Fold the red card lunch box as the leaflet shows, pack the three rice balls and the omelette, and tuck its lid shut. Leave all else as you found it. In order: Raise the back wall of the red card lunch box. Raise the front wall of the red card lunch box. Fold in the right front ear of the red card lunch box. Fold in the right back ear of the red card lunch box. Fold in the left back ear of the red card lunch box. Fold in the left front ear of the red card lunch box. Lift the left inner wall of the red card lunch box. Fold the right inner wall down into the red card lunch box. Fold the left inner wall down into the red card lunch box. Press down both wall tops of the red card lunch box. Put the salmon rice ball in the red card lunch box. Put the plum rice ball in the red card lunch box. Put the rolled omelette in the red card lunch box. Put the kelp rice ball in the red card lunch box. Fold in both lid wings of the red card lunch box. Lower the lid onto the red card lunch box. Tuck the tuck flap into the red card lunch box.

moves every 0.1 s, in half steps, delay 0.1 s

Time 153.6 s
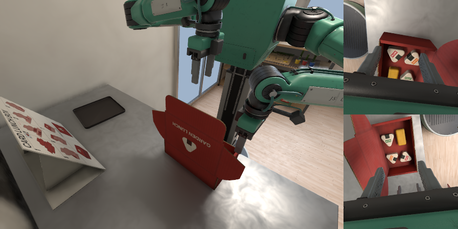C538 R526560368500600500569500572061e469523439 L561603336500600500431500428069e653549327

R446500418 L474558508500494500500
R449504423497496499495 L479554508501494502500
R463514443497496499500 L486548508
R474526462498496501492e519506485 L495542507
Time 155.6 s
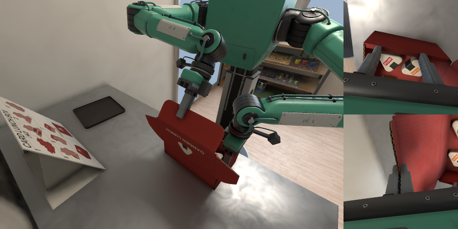C538 R508580341457576452551564557002e470527437 L556624338500600500435500424069e647559328

R483536482452496541500
R483538482454498540500
R481542483452498541500e528548477
R480544481453500539500
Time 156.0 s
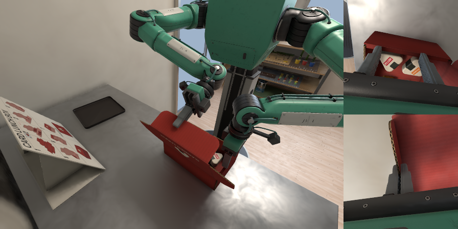C538 R504586337439537430524593527002e473535434 L555624338500600500435500424068e647558328

R479546480453500539500
R481542483458500536500
R491528492474500522500
hold
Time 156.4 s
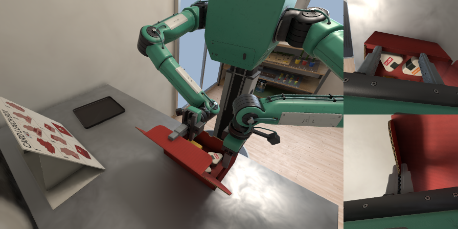C538 R500595332435491424494600493002e482548429 L555624338499600500435500424068e647559328

hold
R500502504
R501500506504502495500
R510484517518502483500e480470509
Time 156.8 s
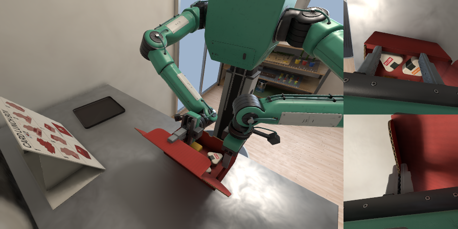C538 R500596332436485425490599489002e483550428 L555624338499600500435500424068e647559328

R520466530531502470500e467442515
R525456536540500465500e457440525
R525458536542500464500e460450527
R525460536542500464500e469450522
